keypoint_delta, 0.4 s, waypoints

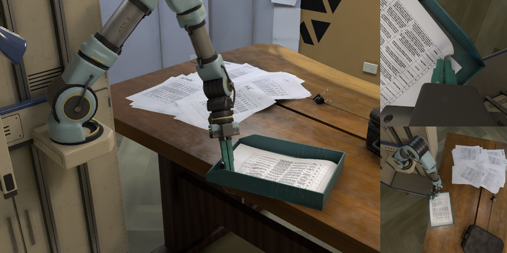R 87 751 1221, 11 90 -43, -97 0 -24, 2. Camera 1520, -2 44 90, 100 4 0

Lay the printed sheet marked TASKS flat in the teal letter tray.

R499501500504500501495500499
